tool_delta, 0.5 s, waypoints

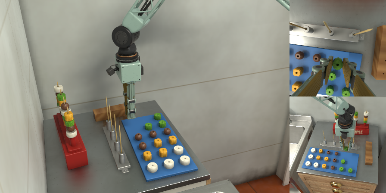R -84 685 1162, -1 100 0, -28 0 96, 30. Camera 1689, -1 47 88, 100 3 0

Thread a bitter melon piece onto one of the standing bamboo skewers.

R541544429500499498495
